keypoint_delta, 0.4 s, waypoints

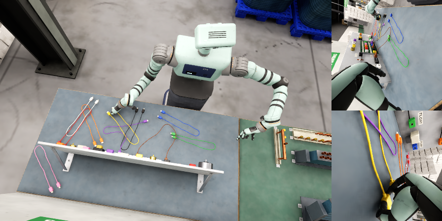R -302 1290 482, -36 87 35, -69 0 -72, 6, tips 14 26 90, 15 52 91, 5 38 53. L 572 1119 240, 1 87 -50, 100 0 1, 60, tips 13 11 103, 13 -88 104, 6 -36 62. Base. Camera 1290, 6 93 35, 100 -6 0

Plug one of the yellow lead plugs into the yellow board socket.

R507467498490500491501500499t502519489i504481487m500500500 L499501500495499499504499500t500500500i500499499m500500500 B500500500
